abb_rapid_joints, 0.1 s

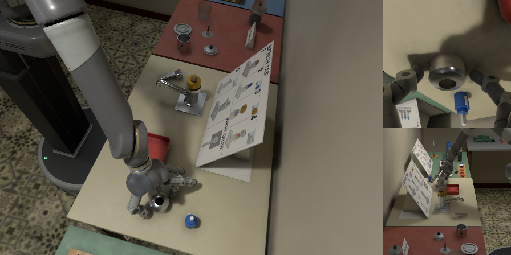R joints 37 52 1 95 1 14 -99, 604 -393 28, 30 -18 -94, 58 81 2, 75, tips 0 -50 175, 30 119 162, 0 48 178, -30 119 162. Torso joints 855. Camera 695 -588 786, -7 54 -84, 97 24 8
MoveAbsJ [37.2,52.2,1.0,95.2,0.7,14.2,-98.5], vmax, fine, tool0;
g_MoveTo 74.6;
Set_thumb [0.0,-50.1,175.3];
Set_index [30.3,119.3,161.6];
Set_middle [0.0,47.8,177.6];
Set_ring [-30.3,119.3,161.6];
Set_torso [855.5];

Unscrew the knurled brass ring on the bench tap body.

g_MoveTo 75.3;
Set_thumb [0.0,-50.7,175.3];
Set_index [30.3,124.4,157.2];
Set_middle [0.0,47.9,177.6];
Set_ring [-30.3,124.4,157.2];
